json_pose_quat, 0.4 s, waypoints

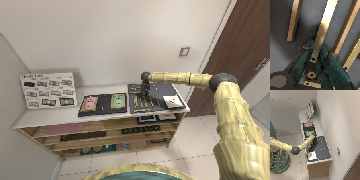R 824 -207 26, 0 1 -100, 3 100 1, 15. Base. Head -9 40. Camera 134 -13 719, 75 -11 -65, -15 -99 0
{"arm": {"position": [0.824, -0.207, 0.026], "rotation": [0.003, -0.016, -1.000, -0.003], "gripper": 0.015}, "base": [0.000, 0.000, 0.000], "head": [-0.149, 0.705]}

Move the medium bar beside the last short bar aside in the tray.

{"arm": {"rotation": [0.002, -0.016, -1.000, 0.001], "gripper": 0.025}, "base": [0.000, 0.000, 0.001], "head": [-0.147, 0.704]}
